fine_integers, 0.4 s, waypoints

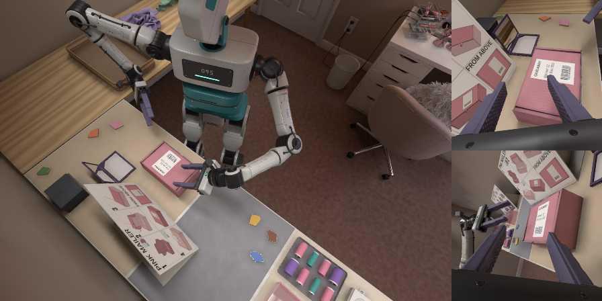R 267 -241 168, 78 59 -21, -3 -30 -95, 70. L 497 -13 177, -6 -83 -55, -100 8 0, 70. Base. Camera 852 210 1132, -47 -7 -88, -24 97 6
26698,-24145,16833,-17500,6340,-8126,6977,49743,-1329,17704,15547,-16803,8371,7016,0,0,0

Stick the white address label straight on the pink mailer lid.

26700,-24151,16810,-17503,6346,-8126,6977,50163,203,18602,15513,-16813,8331,7016,-11,-6,-3
